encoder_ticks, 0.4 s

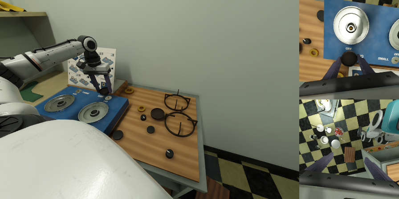R joints 114 103 -83 141 -69 113 -139, 220 -381 211, 0 0 -100, 0 100 0, 128. L joints 76 95 -69 92 91 -97 34, 337 590 152, 0 0 -100, -61 79 0, 63. Torso joints 361. Base. Head 40 41. Camera 134 54 517, 57 48 -66, 64 -76 0
3342,3221,1102,3647,1261,3331,470,128,2917,3134,1258,3092,3088,945,2440,63,361,0,0,2048,2504,2517

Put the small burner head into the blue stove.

3343,3221,1103,3646,1262,3332,471,128,2961,3265,1199,3065,3101,954,2285,53,360,0,0,2048,2504,2517
